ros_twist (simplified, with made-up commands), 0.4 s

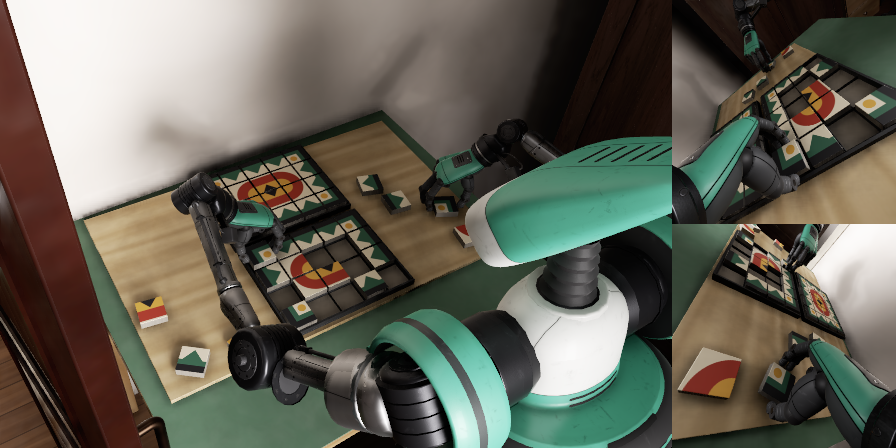R 544 -259 26, 2 2 -100, 43 90 2, 57, tips 15 11 124, 24 83 126, 7 83 126, -10 41 66, -22 39 59. L 596 175 44, -5 -4 -100, 1 100 -4, 45, tips 15 -16 124, 23 -76 125, 6 -76 125, -10 -42 56, -22 -41 51. Base. Camera -202 570 1070, 56 -40 -72, -52 -85 7

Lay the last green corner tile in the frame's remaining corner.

right_twist: {linear: {x: 0.000, y: 0.000, z: 0.000}, angular: {x: 0.00, y: 0.00, z: 0.00}}
right_gripper: {position: 0.057}
right_thumb: {thumb_x: 0.000, thumb_y: 0.000, thumb_z: 0.000}
right_index: {index_x: 0.000, index_y: 0.000, index_z: 0.000}
right_middle: {middle_x: 0.000, middle_y: 0.000, middle_z: 0.000}
right_ring: {ring_x: 0.000, ring_y: 0.000, ring_z: 0.000}
right_little: {little_x: 0.000, little_y: 0.000, little_z: 0.000}
left_twist: {linear: {x: -0.003, y: 0.002, z: 0.003}, angular: {x: 0.00, y: 0.00, z: 0.00}}
left_gripper: {position: 0.030}
left_thumb: {thumb_x: 0.000, thumb_y: 0.000, thumb_z: 0.000}
left_index: {index_x: 0.000, index_y: 0.000, index_z: 0.000}
left_middle: {middle_x: 0.000, middle_y: 0.000, middle_z: 0.000}
left_ring: {ring_x: 0.000, ring_y: 0.000, ring_z: 0.000}
left_little: {little_x: 0.000, little_y: 0.000, little_z: 0.000}
cmd_vel: {linear: {x: 0.000, y: 0.000}, angular: {z: 0.000}}
